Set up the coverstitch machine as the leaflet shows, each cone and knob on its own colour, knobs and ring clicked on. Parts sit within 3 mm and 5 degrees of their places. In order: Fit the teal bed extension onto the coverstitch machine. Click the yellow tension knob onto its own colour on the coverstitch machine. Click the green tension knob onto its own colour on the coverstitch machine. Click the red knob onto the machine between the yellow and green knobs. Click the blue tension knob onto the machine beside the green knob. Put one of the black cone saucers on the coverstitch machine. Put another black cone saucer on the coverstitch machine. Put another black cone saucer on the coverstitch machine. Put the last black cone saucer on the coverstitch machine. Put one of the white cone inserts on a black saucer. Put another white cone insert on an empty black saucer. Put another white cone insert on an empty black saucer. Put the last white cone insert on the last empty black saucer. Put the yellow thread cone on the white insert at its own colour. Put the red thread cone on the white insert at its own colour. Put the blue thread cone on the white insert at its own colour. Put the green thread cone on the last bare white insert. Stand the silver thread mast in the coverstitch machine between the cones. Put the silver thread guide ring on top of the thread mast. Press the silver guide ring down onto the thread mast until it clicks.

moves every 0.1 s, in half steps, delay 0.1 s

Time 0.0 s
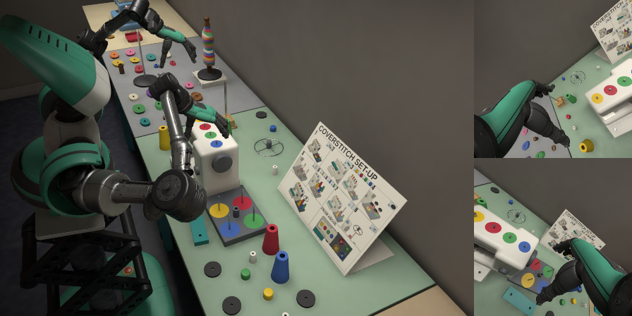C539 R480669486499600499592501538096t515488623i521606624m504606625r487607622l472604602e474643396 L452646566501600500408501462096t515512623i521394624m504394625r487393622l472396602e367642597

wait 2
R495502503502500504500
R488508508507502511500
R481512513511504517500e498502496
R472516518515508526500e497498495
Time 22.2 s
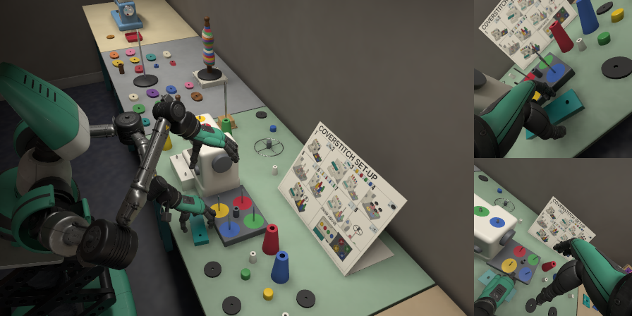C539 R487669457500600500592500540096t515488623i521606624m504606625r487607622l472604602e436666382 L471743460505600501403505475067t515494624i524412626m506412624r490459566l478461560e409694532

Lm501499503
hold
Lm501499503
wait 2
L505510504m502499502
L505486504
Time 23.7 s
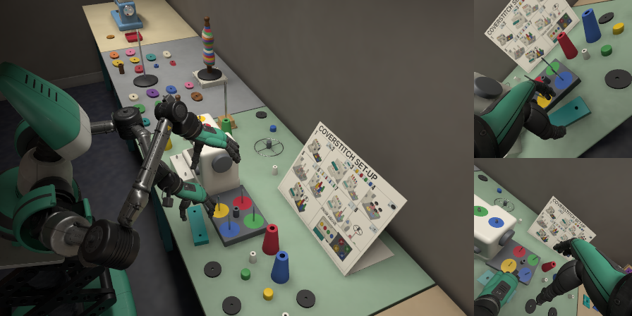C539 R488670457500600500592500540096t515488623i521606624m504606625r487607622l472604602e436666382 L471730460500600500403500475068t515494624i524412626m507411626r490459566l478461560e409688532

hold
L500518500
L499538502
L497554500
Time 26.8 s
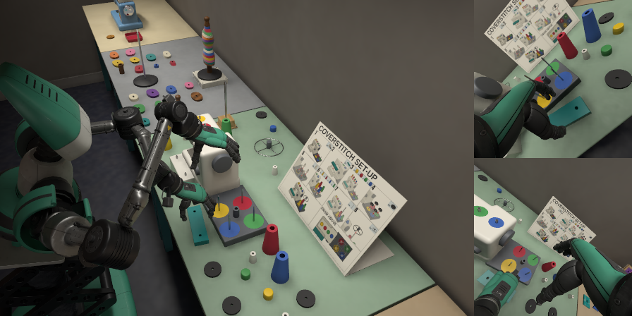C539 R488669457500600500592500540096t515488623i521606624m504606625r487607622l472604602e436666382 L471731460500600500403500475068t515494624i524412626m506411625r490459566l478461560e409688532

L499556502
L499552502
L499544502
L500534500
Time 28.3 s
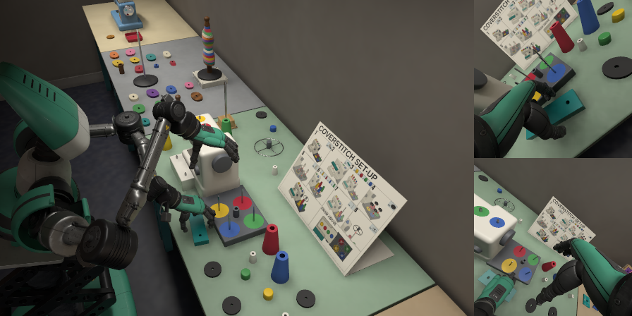C539 R487669457500600500592500540096t515488623i521606624m504606625r487607622l472604602e436666382 L471743460506600502403506475067t515494624i524412626m506412625r490459566l478461560e409693532

L503486503
L506460502
L504440501
L500438500m500500499
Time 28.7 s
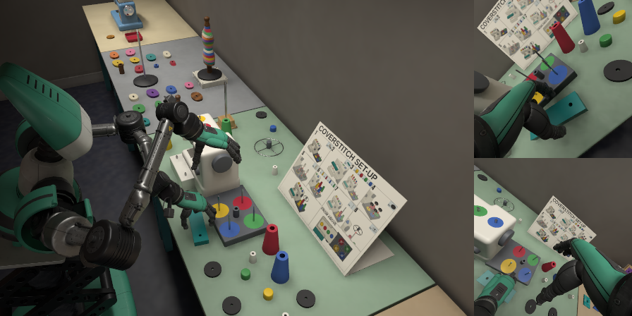C539 R489670458499600500592501540096t515488623i521606624m504606625r487607622l472604602e436666382 L472738461501600501403501475068t515494624i524412626m507411627r490459566l478461560e409692532

L498452499m499501498
L500474500
L500492500
L500500500
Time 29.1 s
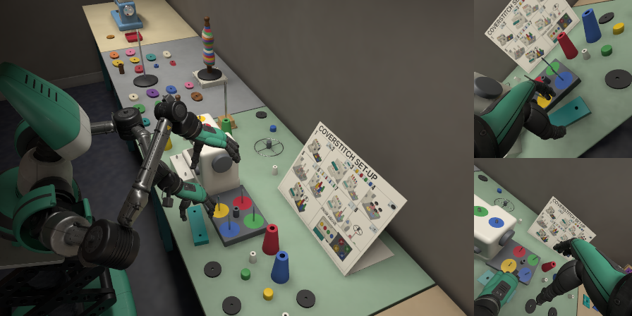C539 R488669457500600500592500540096t515488623i521606624m504606625r487607622l472604602e436666382 L472730460500600500403500475067t515494624i524412626m506412625r490459566l478461560e409688532

hold
hold
L498518499
L497538500e502512501
L499554502e502518504
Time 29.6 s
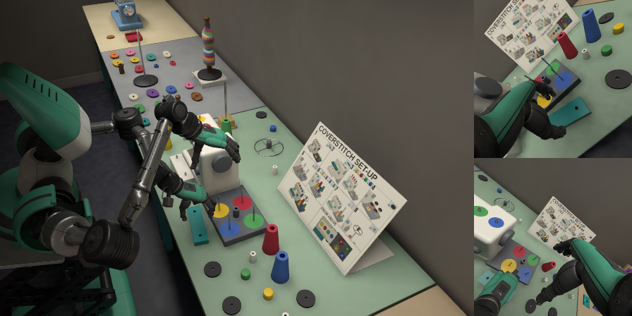C539 R488669457500600500592500540096t515488623i521606624m504606625r487607622l472604602e436666382 L472731460500600500403500475067t515494624i524412626m506412625r490459566l478461560e409689532

L499556502e502520504
L499552502
L499542502
L499534502
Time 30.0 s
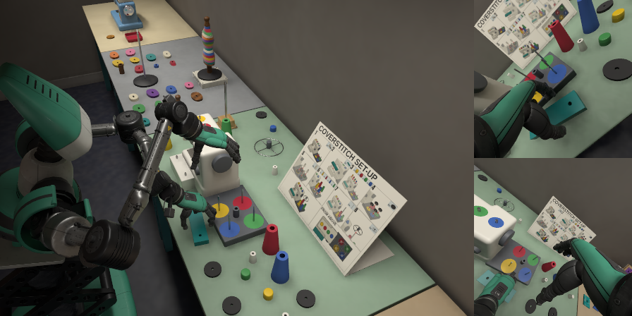C539 R488670457500600500592500540096t515488623i521606624m504606625r487607622l472604602e436666382 L471742460500600500403500475067t515494624i524412626m506413625r490459566l478461560e409693533

L500536503
L503534503m501498501
Lm501499502
hold
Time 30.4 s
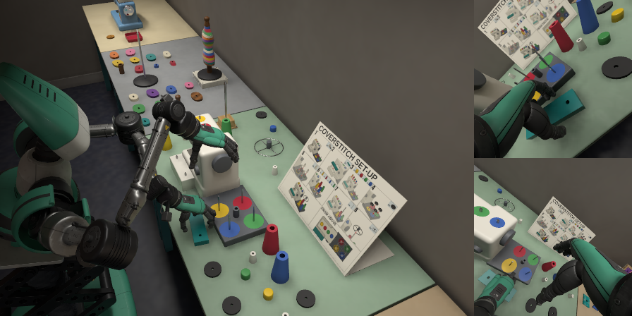C539 R487669457500600500592500540096t515488623i521606624m504606625r487607622l472604602e436666382 L471743460505600501403505475067t515494624i524412626m506412624r490459566l478461560e409694532

hold
Lm501498503
hold
Lm501497503
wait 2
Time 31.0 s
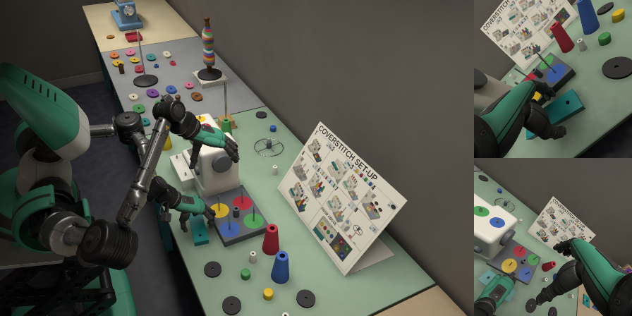C539 R487669457500600500592500540096t515488623i521606624m504606625r487607622l472604602e436666382 L471743460506600502403506475067t515494624i524412626m506412625r490459566l478461560e409694532

L505510504
L505486504
L506462502m501498501
L504440501e497470497
L500438500m500500499
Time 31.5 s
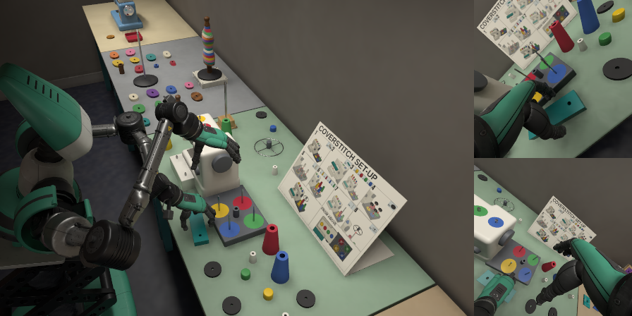C539 R488670457500600500592501540096t515488623i521606624m504606625r487607622l472604602e436667382 L471742460502600501403503475067t515494624i524412626m507412627r490459566l478461560e409693532

L498450499m499501498
L500476500m499502498
L500492500
hold
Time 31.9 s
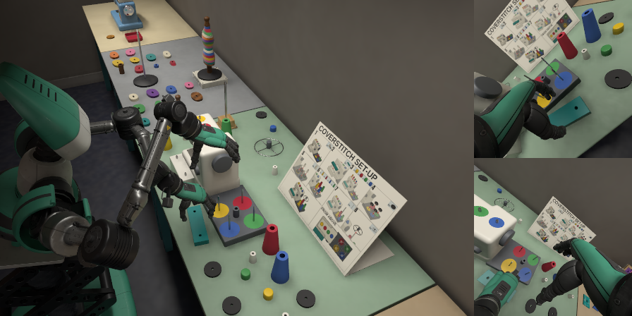C539 R488669457500600500592500540096t515488623i521606624m504606625r487607622l472604602e436666382 L471730460500600500403500475068t515494624i524412626m506411626r490459566l478461560e409688532

hold
hold
hold
L500520500
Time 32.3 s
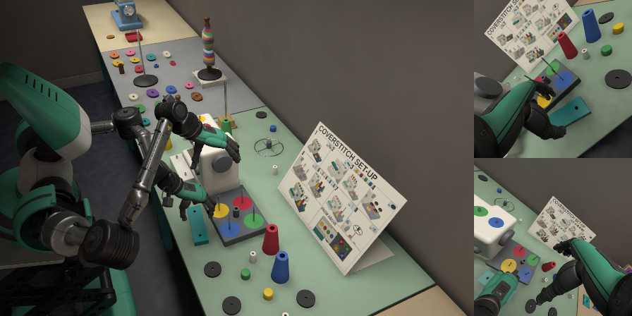C539 R488669457500600500592500540096t515488623i521606624m504606625r487607622l472604602e436666382 L471730460500600500403500475067t515494624i524412626m506412625r490459566l478461560e409688532

L499538502
L499554502
L499556502
L497552500
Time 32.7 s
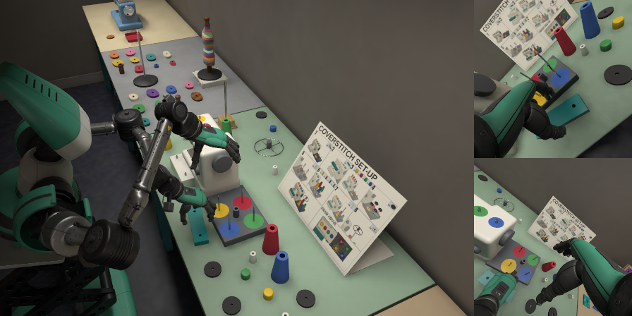C539 R488670457500600500592500540096t515488623i521606624m504606625r487607622l472604602e436666382 L471735461500600500403500475067t515494624i524412626m506412625r490459566l478461560e409691532

L499544502e502514501
L500534500
L500536503m500497501
L502534501
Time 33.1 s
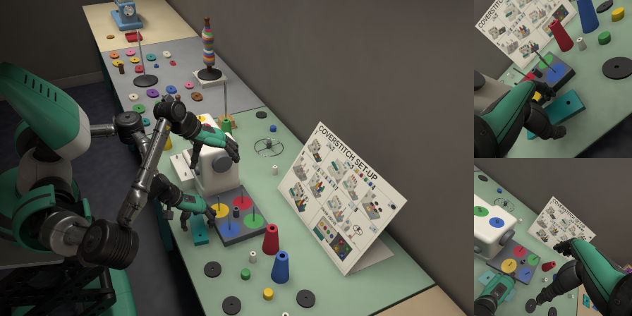C539 R487669457500600500592500540096t515488623i521606624m504606625r487607622l472604602e436666382 L471743460502600500403502476067t515494624i524412626m506414624r490459566l478461560e409693532

Lm501498502
L505532504
hold
Lm501498503
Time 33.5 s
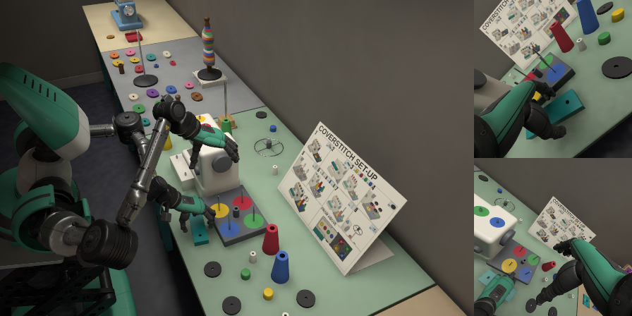C539 R487669457500600500592500540096t515488623i521606624m504606625r487607622l472604602e436666382 L471743460506600501403506475067t515494624i524412626m506412624r490459566l478461560e409694532

Lm502498503
hold
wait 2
L500516503t500495500i500504500m500504501
L496502502m500505500
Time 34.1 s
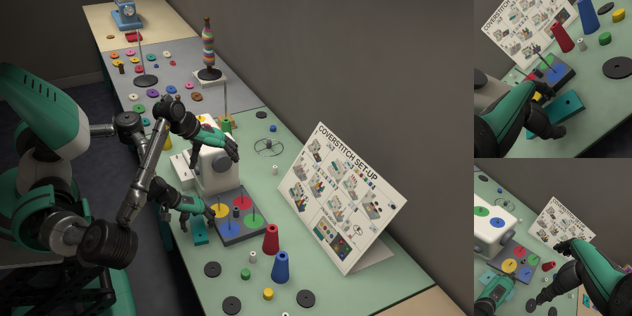C539 R487669457500600500592500540096t515488623i521606624m504606625r487607622l472604602e436666382 L471743460506600502403507475067t515494624i524412626m506412625r490459566l478461560e409693532

L497504500t500495500i500504500m500505500
L494510500i500503500
L490514499t499500500i500500499m500501500
L487516497t500488499i499505499m500507499r500500499l500500499
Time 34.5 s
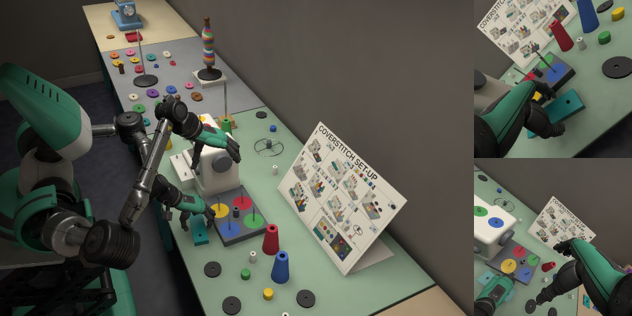C539 R488669457500600500592500540096t515488623i521606624m504606625r487607622l472604602e436666382 L470743460503600501403503475059t515489624i524417626m507413625r490459566l478461560e409693533

L490512497t502471495i499514499m499514498r500500497l501500497
L490510497t503461490i499520498m499520496
L493512499t500510501i501497501m500499501r500500501l500500501
L496516499t500513501m500497501l500500502
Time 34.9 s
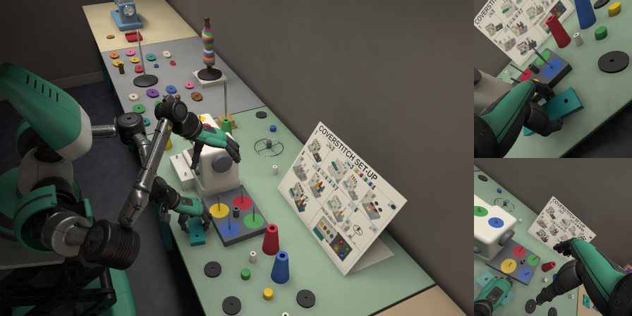C539 R488669457500600500592500540096t515488623i521606624m504606625r487607622l472604602e436666382 L468745460501600500403501475042t515478624i523421625m506420625r490460564l479461557e409695533

L497516500t500515501i500496500
Lt500510500
Lt500507500i500496500
hold
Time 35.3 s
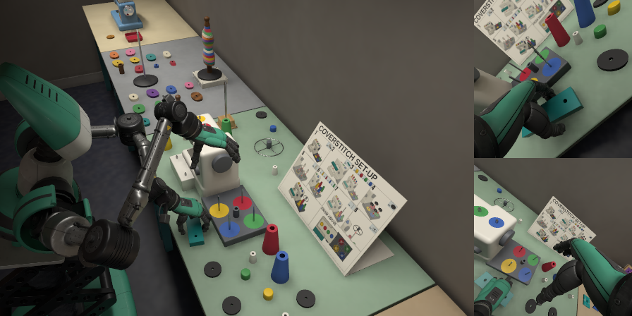C539 R488669457500600500592500540096t515488623i521606624m504606625r487607622l472604602e436666382 L468746460501600500403501475057t515490625i524418625m506418625r490460566l479461559e409695533

hold
L504492501t500496500i500504500m500505500
L506480502i500505500
L506480502t500495500
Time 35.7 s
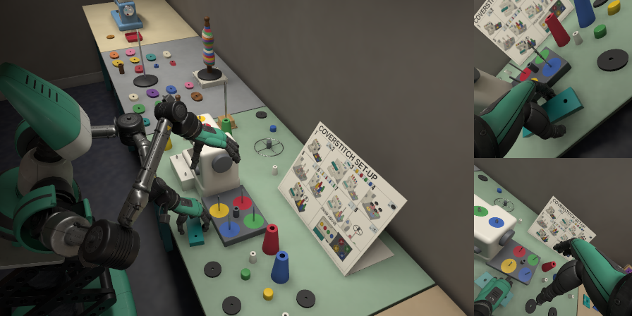C539 R488670457500600500592500540096t515488623i521606624m504606625r487607622l472604602e436666382 L468746460500600500403500475057t515492625i524419625m506420625r490460566l479461559e409695533

Lt500495500i500505500m500505500
Lt500495500i500505500m500505500
Lt500495500i500505500
Lt500501500i500505500m501500500
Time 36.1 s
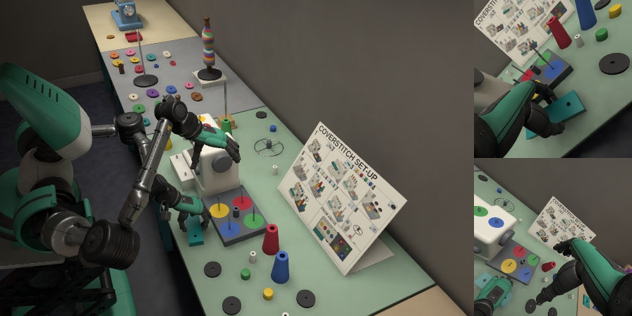C539 R488669457500600500592500540096t515488623i521606624m504606625r487607622l472604602e436666382 L468744460500600500403500475047t515487625i524425625m506425625r490460566l479461559e409694533

Lt500496500i500502500m500502500
Lt501486498i499505499m500506498r500500498l500500498
Lt501476496i499509498m499510497r500500497
Lt502475495i499510498m500511497l501500497
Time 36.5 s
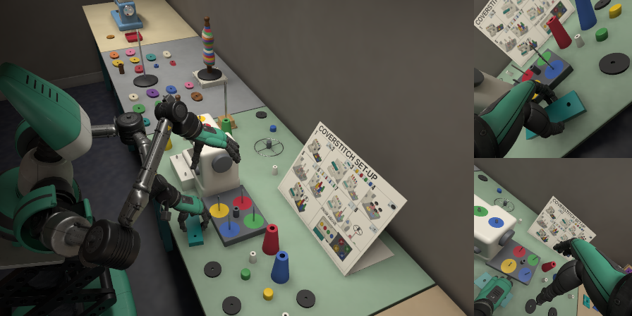C539 R488670457500600500592500540096t515488623i521606624m504606625r487607622l472604602e436666382 L468744460500600500403500475044t515485625i523427625m506426625r490460565l479461559e409694533

Lt501475495i499513497m500512497r500500497
Lr500500497l501499497
L500488500e499488502
L500468500r500500497l500500498
L495446506m499512496l500500498
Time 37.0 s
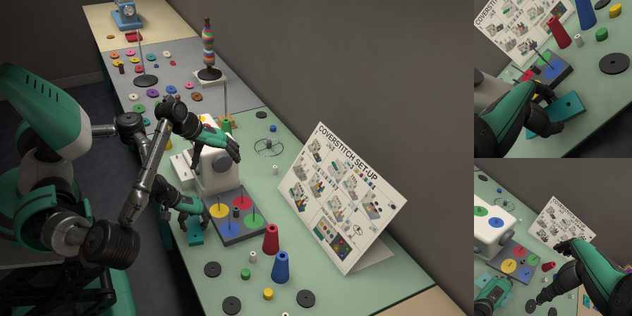C539 R488670457500600500592500540096t515488623i521606624m504606625r487607622l472604602e436666382 L468743460500600500403500475042t515485624i524427625m507427625r490460561l479460555e409694533

L487434515500498500500r500499497l500500498
L475432536500494500500e489454535
L460440560500492500500e479444559
L449452580500490500500t502475495r499499498l500499499e472454576
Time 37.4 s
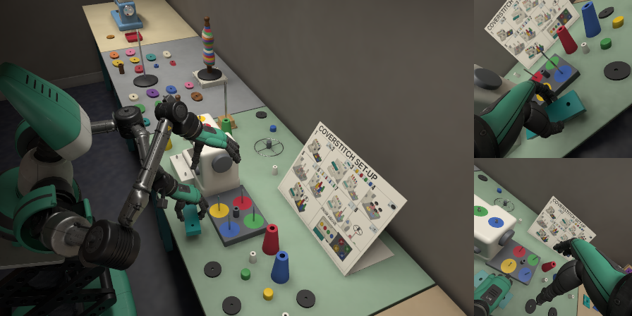C539 R488670457500600500592501540096t515488623i521606624m504606625r487607622l472604602e436666382 L466731463500600500403500474042t515485624i524428625m506427625r490459558l479460553e408687537

L445468590500490500500e468476585
L447478597502490501500e462490588
L452484601500490503500e454496592
L458488603500492503500r500499499l500499499e448502590
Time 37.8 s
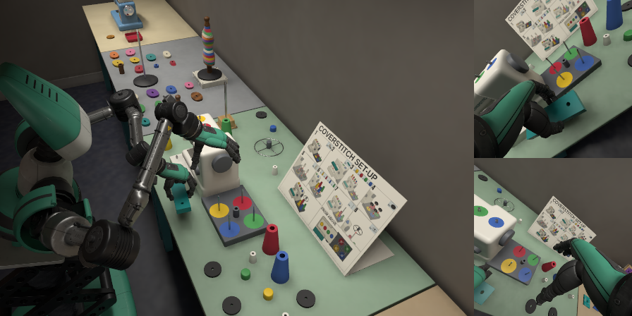C539 R488670458500600500592500540096t515488623i521606624m504606625r487607622l472604602e436666382 L456724481501600500405501467042t515485624i524428625m506427625r490458556l478459552e402681553

L465494607502492501500e442504584
L480498608502494501500e437508581
L492500606502494501500e437510572
L501502595e443514559
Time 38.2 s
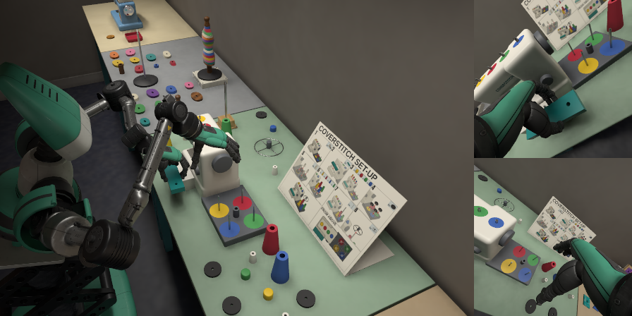C539 R488669457500600500592500540096t515488623i521606624m504606625r487607622l472604602e436666382 L449722502501600500407501462042t515485624i524428625m506427625r490457556l478458551e390682571

L507500582500496500500e450508544
L508500565e460506532
L507500550502498501500e472508524
L506500534502498501500e483506514
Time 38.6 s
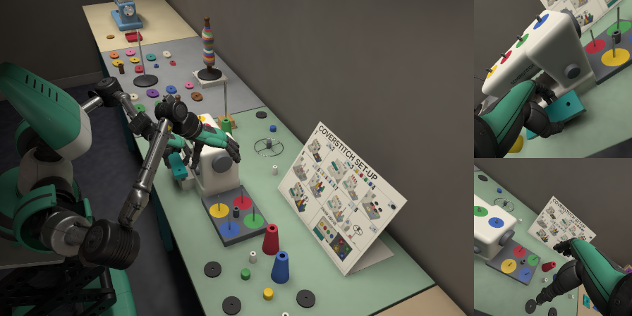C539 R488670458500600500592500540096t515488623i521606624m504606625r487607622l472604602e436666382 L450723519500600499408500460042t515485624i524428625m506427625r490457556l478458551e379684581

L503500515
hold
hold
hold
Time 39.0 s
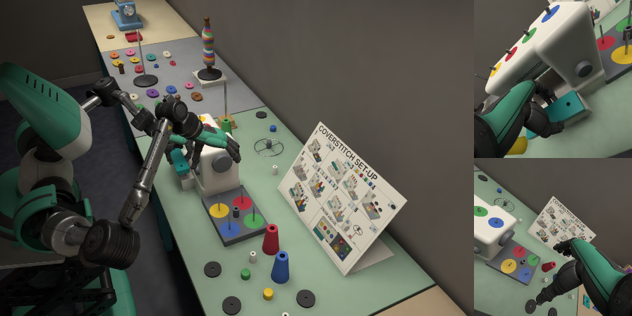C539 R488670458500600500592500540096t515488623i521606624m504606625r487607622l472604602e436666382 L451723523500600500409500459042t515485624i524428625m506427625r490457556l478458551e377684582

L502502501
L506506502500498500500
L509508502500496500500
L509510502500496500500
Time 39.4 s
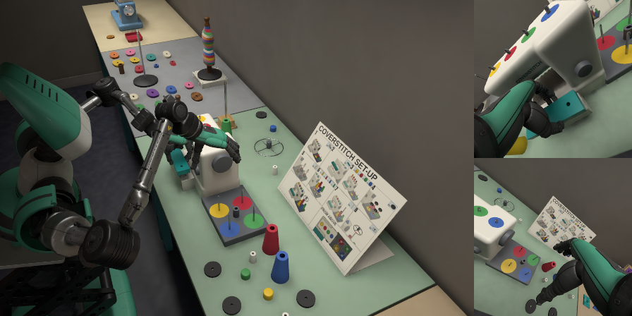C539 R488670458500600500592501540096t515488623i521606624m504606625r487607622l472604602e436666382 L451723523500600500409500459042t515485624i524428625m506427625r490457556l478458551e377685582

L507510504500496500500
L506508502
L504506501
L503506500
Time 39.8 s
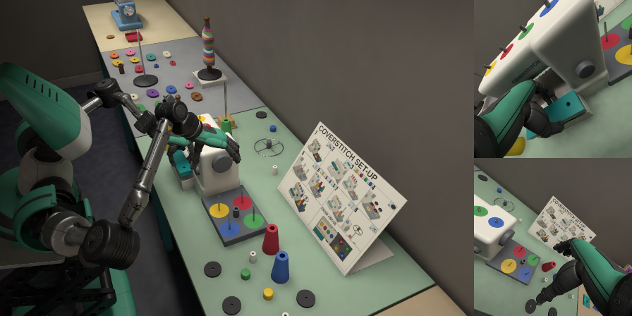C539 R488670458500600500592500540096t515488623i521606624m504606625r487607622l472604602e436666382 L453725524500600500410500456042t515485624i524428625m506427625r490457556l478458551e378686582

L500506500
L498508499
L498510499
L500510500
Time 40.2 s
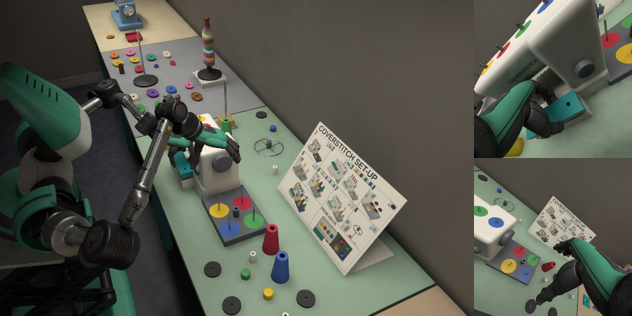C539 R488670458500600500592500540096t515488623i521606624m504606625r487607622l472604602e436666382 L453727524500600500410500457042t515485624i524428625m506427625r490457556l478458551e379686582

hold
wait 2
Lt501487498i499506499m500506498
Lt500501500i500501500m500501500
Li500499500m500499500
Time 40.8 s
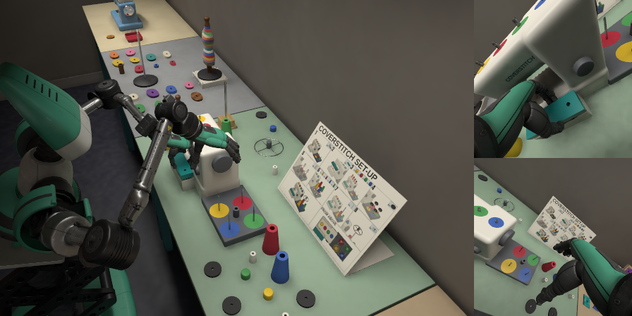C539 R488670458500600500592500540096t515488623i521606624m504606625r487607622l472604602e436666382 L453728524500600500410500457043t515485624i524428625m506427625r490457556l478458551e379687582

Lt500501500i500498500m500498500
Lt500501500i500497500m500497500
Lt500502500i500496500m500497500
Lt500504500i500490500m500493500r500500503l500501503
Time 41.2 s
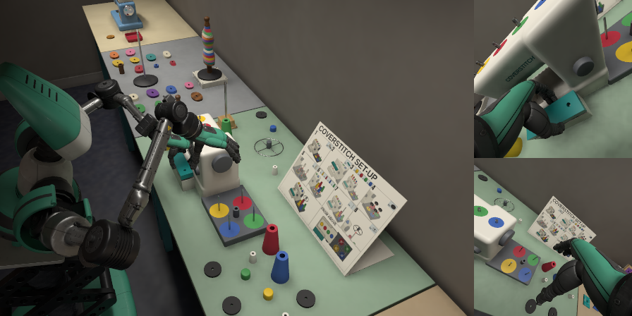C539 R488670457500600500592500540096t515488623i521606624m504606625r487607622l472604602e436666382 L453728524500600500410500457047t515488624i523427625m506425625r490457556l478458551e379687582

Lt500501500i500488500r500501503
Li501487500m500494500r500502507l501502506
Li501489500m500495500r500501504l501501504
Li501490500l500500503
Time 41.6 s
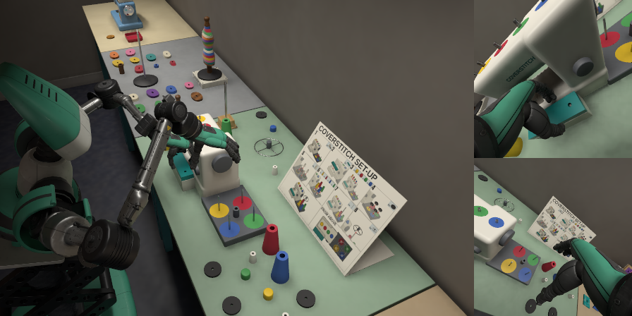C539 R488670457500600500592500540096t515488623i521606624m504606625r487607622l472604602e436666382 L453728524500600500410500457055t515490625i523421625m506419625r490459559l478460554e379687582

Lr500500502l500500502
Lm501498501
Li500498501r500500502
Li500500501r500500502l501500501
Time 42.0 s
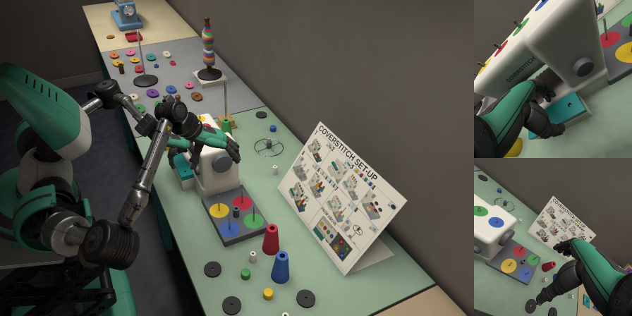C539 R488670457500600500592500540096t515488623i521606624m504606625r487607622l472604602e436666382 L453728524500600500410500457059t515489624i524412625m506418625r490459563l478460558e379687582

Li500503501
L500500500i500504500m500497501
L500492500i500505500r500501501l500501501
L496480499i500506500
L490468497m500499500
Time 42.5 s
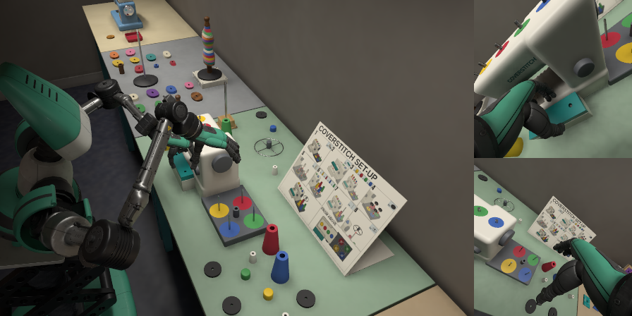C539 R488670458500600500592501540096t515488623i521606624m504606625r487607622l472604602e436666382 L453727524500600500410500456058t515489625i524416626m507416626r490460565l479461559e379687582

L476462491m500502500
L464462483
L457464480e492474501
L459468481e492474501
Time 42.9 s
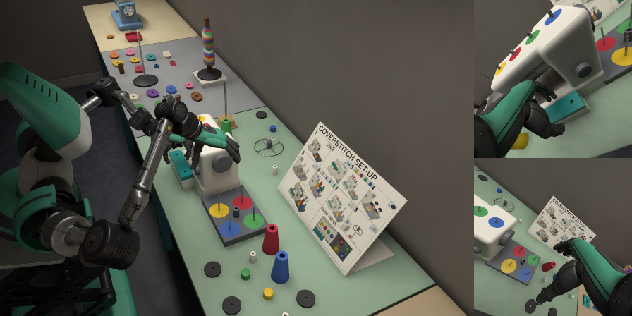C539 R488670457500600500592500540096t515488623i521606624m504606625r487607622l472604602e436666382 L449721522500600500410500457056t515489625i524418626m507417626r490460566l478461560e378684582

L469474487e494484500
L484488494
L496496499
hold
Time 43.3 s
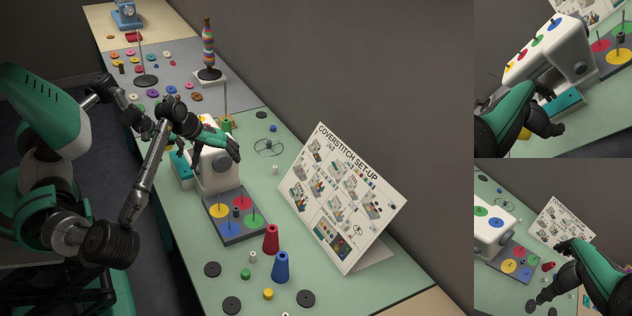C539 R488670457500600500592500540096t515488623i521606624m504606625r487607622l472604602e436666382 L443716519500600500410500456056t515489625i524418626m507417626r490460566l478461560e377681582

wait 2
Rr500499500
Ri501500500m501500500r500480501l501492504
Ri502500500m502500500r501448487l503463506
Rr502437457l507439486
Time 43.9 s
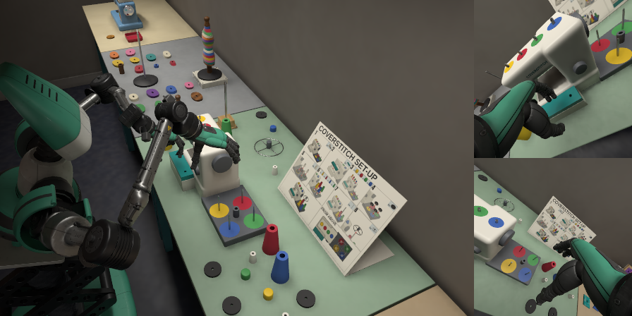C539 R488670458500600500592500540096t515488623i521606624m504606625r487602622l472603603e436666382 L443716519500600500410500456056t515489625i524418626m507417626r490460566l478461560e377681582

Ri502500500r502457447l507445457
Rr502484460l505472453
Rr501498486
Rr500500498l500501493
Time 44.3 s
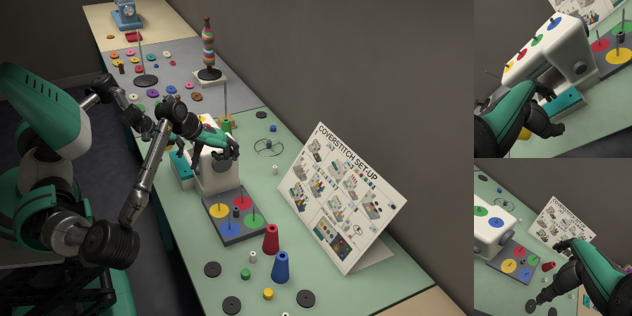C539 R488670457500600500592500540096t515488623i524605624m506606625r490540570l479538565e436666382 L443716519500600500410500457056t515489625i524418626m507417626r490460566l478461560e377681582

R501502498t500502501i500494501m500497500r500500497l500501497 L499496502
R507514485500502500500t500508501i500489501m500492500 L493484515
R516530472500504500500t500511501i500486501m500488500 L487468531
R523542457500506500500t500512501i500488500m500488500 L481454547
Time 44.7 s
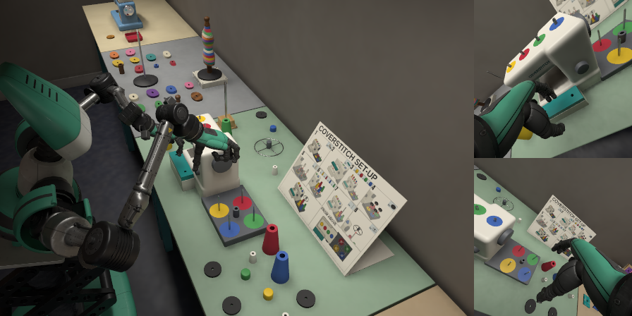C539 R489672456500600500592501539091t515493624i524597626m506601625r490540567l479539560e436667381 L442714521500600500410500457056t515489625i524418626m507417626r490460566l478461560e376681583

R528552448500506500500t500512500i500489500m500488500 L478444560500502500500
R535562440500506500500t500512500i500489500m500488500 L476434572
R538570433500508500500t500512500i500489500m500488500 L474428580500502500500
R541572430500510500500t500512500i500496500m501488500 L479426587500502500500e434486523
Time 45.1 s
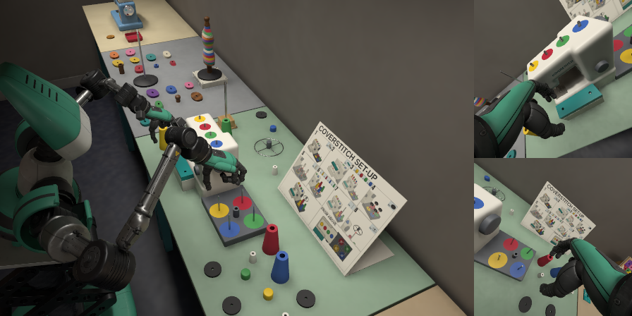C539 R495683445500600500594500535061t515508624i524582626m506586625r490540567l479539560e434674374 L438702534500600500410500457056t515489625i524418626m507417626r490460566l478461560e366679588

R541574427500510500500t500509500i500495500m501495500 L484426591e442490519
R541576427500508500500t500503500m500495500 L490428593500502500500e456496512
R542576428500508500500t500502500 L494432594e465496507
R544576430498510499500t500511498i499494499m500493498r500501498l500500499 L498436592e472494505
